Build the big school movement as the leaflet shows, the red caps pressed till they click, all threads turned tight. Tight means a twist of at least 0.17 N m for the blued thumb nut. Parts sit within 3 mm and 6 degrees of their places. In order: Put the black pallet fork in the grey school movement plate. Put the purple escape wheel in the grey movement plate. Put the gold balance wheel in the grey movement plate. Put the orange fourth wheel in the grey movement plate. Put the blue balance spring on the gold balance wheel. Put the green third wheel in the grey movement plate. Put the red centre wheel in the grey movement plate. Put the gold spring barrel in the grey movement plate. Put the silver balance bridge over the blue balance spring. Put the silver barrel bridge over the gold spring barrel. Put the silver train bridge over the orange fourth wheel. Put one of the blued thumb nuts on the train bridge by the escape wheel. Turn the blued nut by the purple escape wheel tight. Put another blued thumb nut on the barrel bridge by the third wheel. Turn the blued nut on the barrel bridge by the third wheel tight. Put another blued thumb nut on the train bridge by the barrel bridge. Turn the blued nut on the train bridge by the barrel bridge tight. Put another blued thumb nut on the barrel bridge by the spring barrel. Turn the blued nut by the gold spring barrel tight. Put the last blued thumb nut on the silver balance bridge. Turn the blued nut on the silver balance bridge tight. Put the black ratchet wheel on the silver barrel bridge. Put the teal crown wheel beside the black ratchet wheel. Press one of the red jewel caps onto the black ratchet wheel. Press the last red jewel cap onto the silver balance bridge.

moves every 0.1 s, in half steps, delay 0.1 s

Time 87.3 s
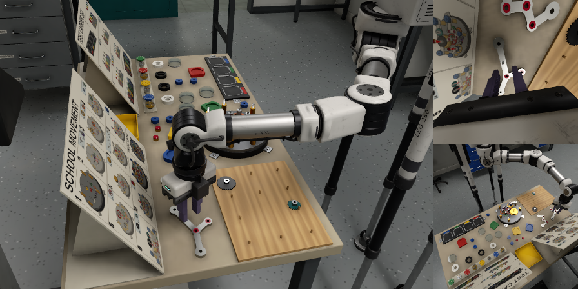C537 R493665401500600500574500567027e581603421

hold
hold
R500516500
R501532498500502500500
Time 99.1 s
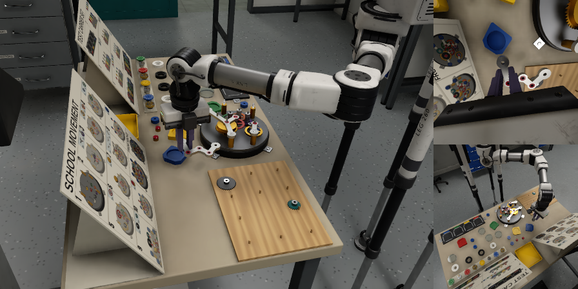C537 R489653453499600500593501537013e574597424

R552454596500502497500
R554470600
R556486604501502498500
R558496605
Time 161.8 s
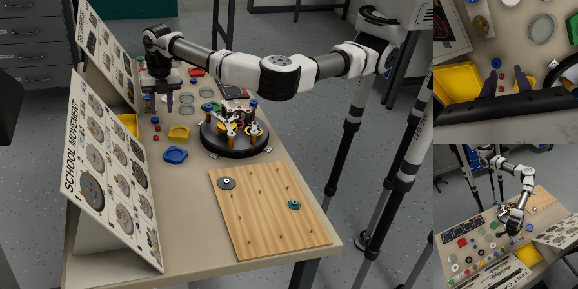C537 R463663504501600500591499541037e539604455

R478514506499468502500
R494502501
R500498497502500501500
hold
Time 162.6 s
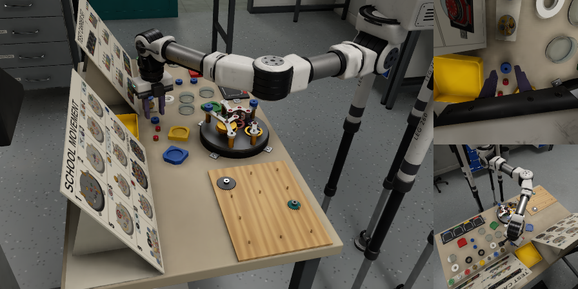C537 R460666504500600500584500554037e537606457

R500530500
R499522502
R500514500
hold
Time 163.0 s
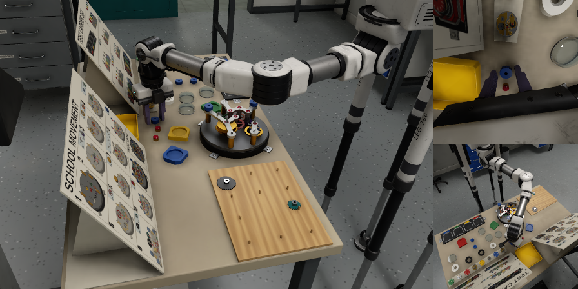C537 R460671504500600500584500554037e537609457

hold
hold
R500500500500500500463
hold
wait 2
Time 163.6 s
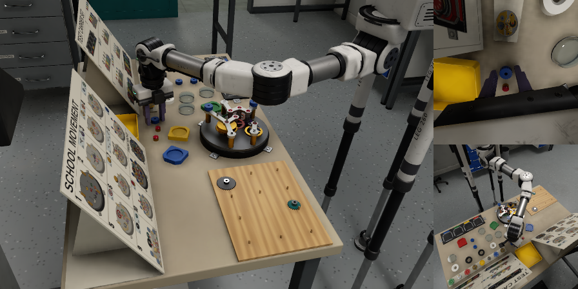C537 R460671504500600500584500554033e538609457

hold
hold
R500494500
R500484500
R500470500
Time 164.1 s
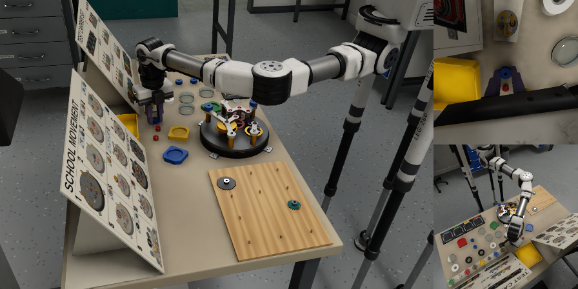C537 R461671504500600500584500554022e538609457

R500460500
R500464500
R499480502
hold
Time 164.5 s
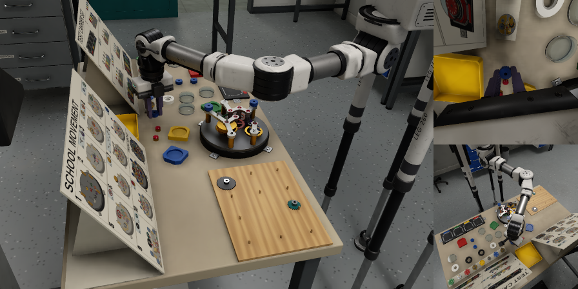C537 R461664504500600500584500554022e538605457

R500500500
hold
R506498499500494500500
R530486503500468500500
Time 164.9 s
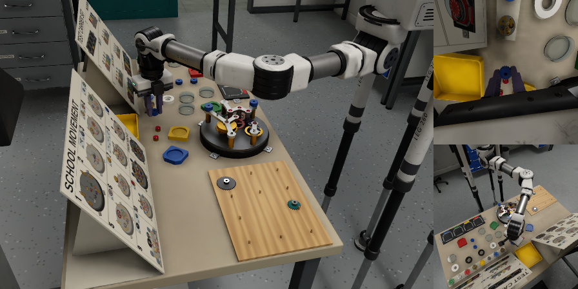C537 R460664504500600500584500554022e538605457

R559474505500438500500
R578466507500410500500
R581466507501392498500
R575468507500384497500e533482460
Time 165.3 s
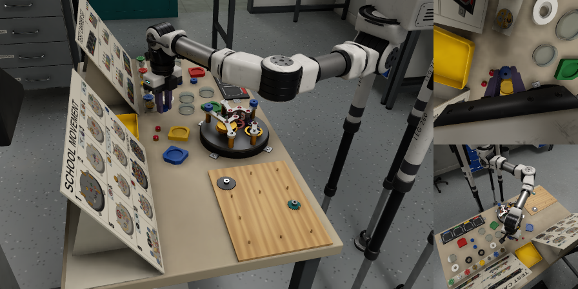C537 R472659505499600500552501586022e544601448

R571470506500382497500e532482464
R568470507500384497500e528482471
R566472506501384498500
R566470506500382500500
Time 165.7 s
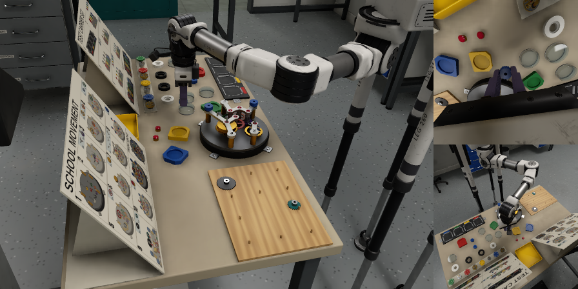C537 R484654507500600500484500599022e549599443

R569474505500382497500
R572478508500382497500
R577486509500386497500
R576492506500400500500
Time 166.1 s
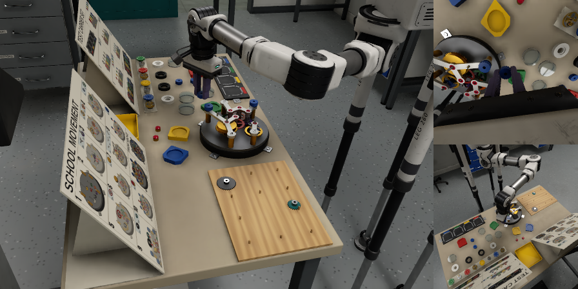C537 R498649508500600500418500557022e555593438

R569498505500420500500e531482479
R552506505501446498500
R532510504500468497500
R514508501500484497500
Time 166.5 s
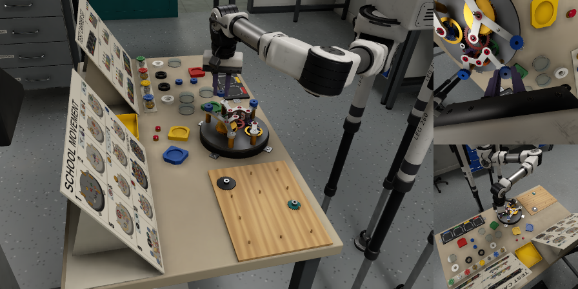C537 R511648509499600500400499503022e561589434

hold
hold
hold
R502504501
R503506502
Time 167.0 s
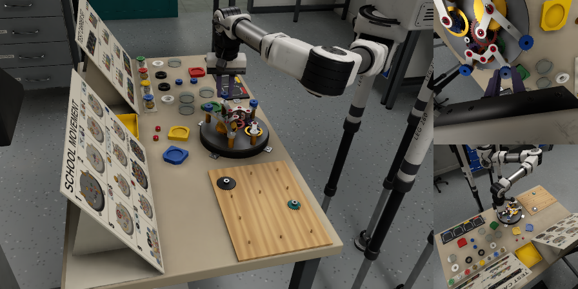C537 R513649510501600500400501496022e562588434

R502508501
R502510501
R500512500
R500512500
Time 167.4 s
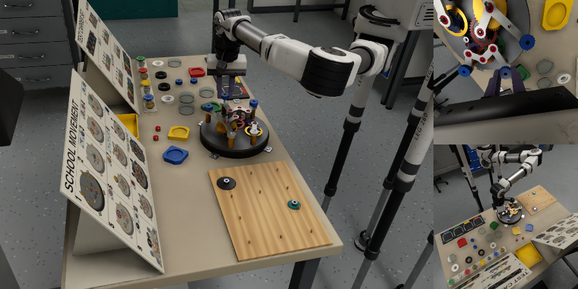C537 R513651510500600500400500496022e562589434

R500510500
R500508500502502501500
R500504500502516501500
R502504501500536500500
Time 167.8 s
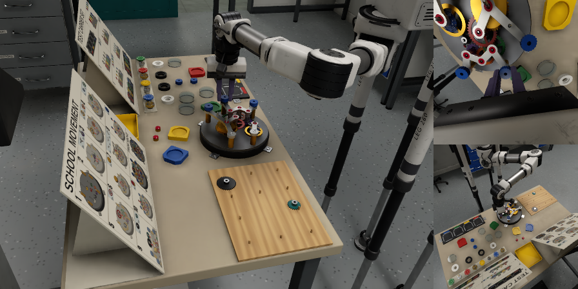C537 R513653510500600500400500497022e562590433

R502504501500572500500
R502504501500604500500
R503504500502622501500e498530496
R503504500502626501500
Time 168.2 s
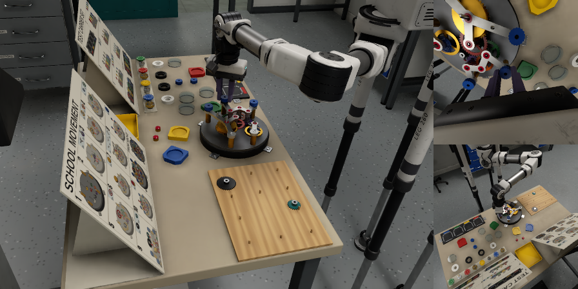C537 R513653510500600500413500549022e561593433

R503504500502626501500
R502504501500628500500
R500504500500628500500
R500504500503628500500e501528496
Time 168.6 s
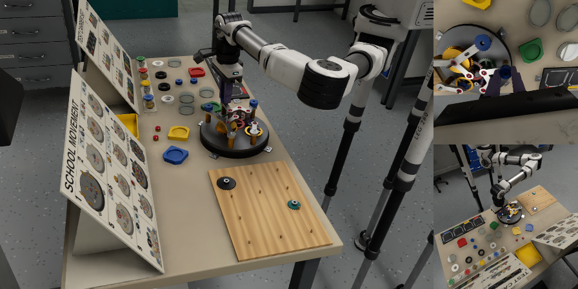C537 R514653509500600499469501595022e561596433

R500504500503626500500
R500504500503626500500
R500504500502628501500
R500504500503628500500
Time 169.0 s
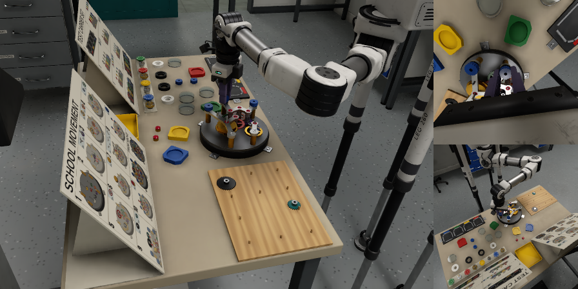C537 R514653509500600500561501579022e561600432

R500504500501628498500
R499504502500626500500e497520500
R499504502500626500500
R499504502501626498500
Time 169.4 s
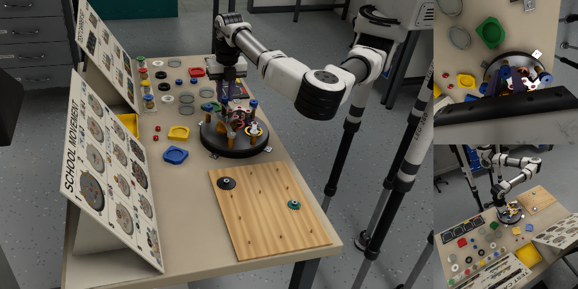C537 R513653509500600499599500515022e560602432

R499504502501628498500
R500504503502628501500
R500504503503628500500
R500504503501626498500e496518502
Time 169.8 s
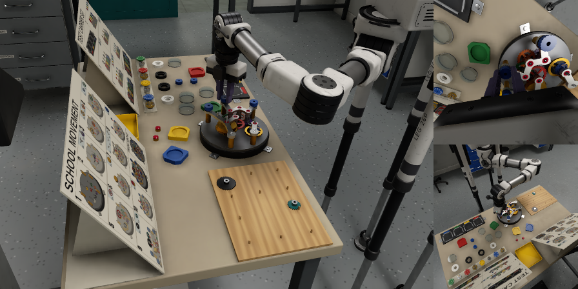C537 R513653509499600499576500435022e560605433

R500504503500626500500
R500504503502628501500
R500504503503628500500
R500504503500620500500
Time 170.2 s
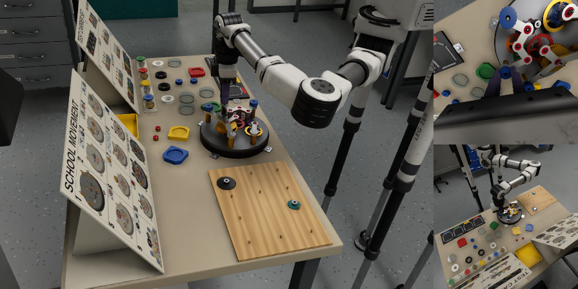C537 R513653509500600500489500401022e559608433

R500504503500578500500
R500504503501534498500
hold
hold
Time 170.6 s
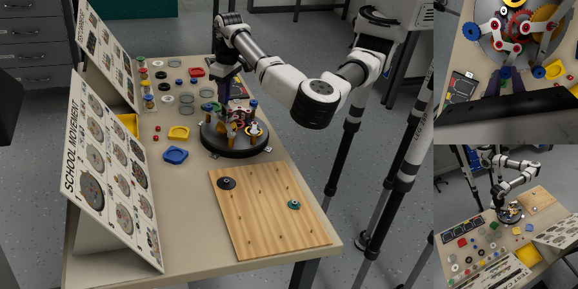C537 R513653509500600500446500416022e559608433

R502504501502500501510
R502504501502500501509
hold
hold
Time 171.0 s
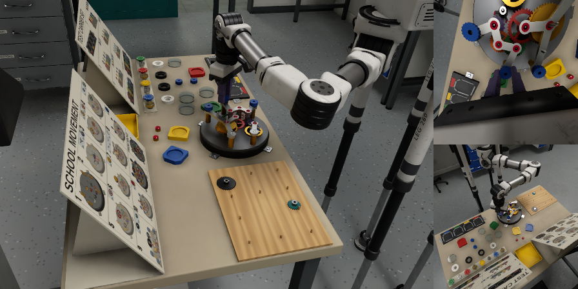C537 R513653509499600500446499416022e559608433

hold
hold
R500500500500492500500
R500500500498454499500
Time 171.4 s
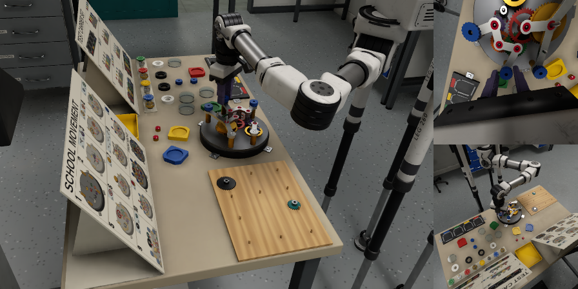C537 R513653510499600500446500416031e560608433

R498500499498410499500e497496500
R498500499500382500500
R498500499500376500500
R501498498500376500500e501494498
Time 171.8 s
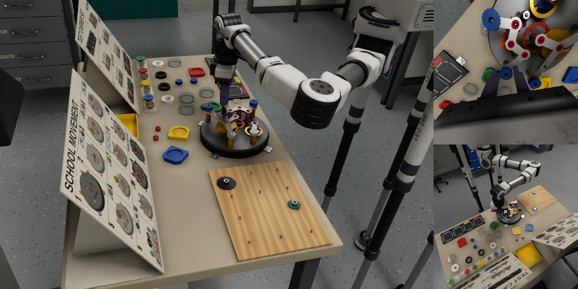C537 R513653510500600500494500400031e559608433

R501500498501376498500
R501500498500374500500
R501500498498374499500
R502498501498376499500
